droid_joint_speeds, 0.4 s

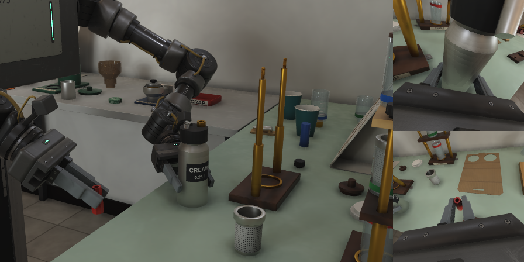R joints 31 50 -18 118 -61 -36 -93, 596 -313 147, 77 30 -57, 37 -93 1, 17. L joints 60 28 -108 105 28 -42 -117, 584 15 46, 77 -55 -34, -58 -82 0, 66. Torso joints 710. Camera 1044 -827 454, -46 84 -29, 88 48 2

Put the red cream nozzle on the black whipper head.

[0.61, -0.30, -0.46, 0.08, -0.36, 0.07, 0.34, 1.00, 0.00, 0.00, 0.00, 0.00, 0.00, 0.00, 0.00, 0.50, -0.001]
